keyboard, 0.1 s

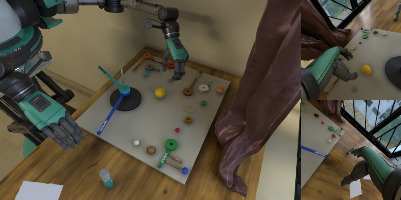R -248 470 317, 0 100 0, 86 0 -50, 96, tips 15 -12 123, 21 106 124, 4 106 125, -13 107 122, -28 104 102. L 79 507 612, -17 98 -10, -55 -1 84, 54, tips 15 -12 124, 24 -81 125, 6 -81 125, -10 -40 66, -22 -39 59. Base. Camera 641, 0 74 68, 100 0 0

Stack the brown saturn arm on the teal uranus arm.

L> d11 f6 w2 q4
